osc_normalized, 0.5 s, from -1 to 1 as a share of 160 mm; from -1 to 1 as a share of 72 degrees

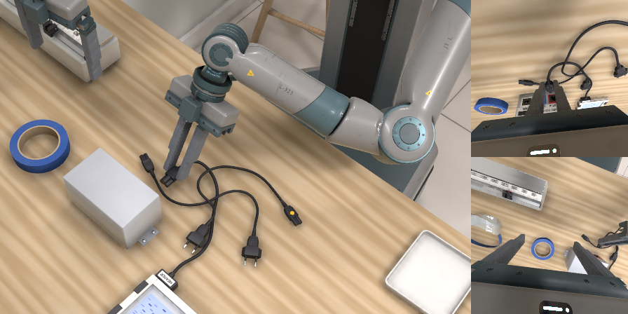R 648 -323 186, 0 0 -100, 0 100 0, 128. L 664 -73 42, 51 -9 -86, 16 99 -1, 22. Camera 1250 416 1170, -49 -30 -82, -54 84 1

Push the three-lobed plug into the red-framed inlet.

[0.000, -0.001, 0.000, 0.000, 0.000, 0.000, -1.00, 0.005, 0.003, 0.003, 0.000, 0.000, 0.000, 1.00]
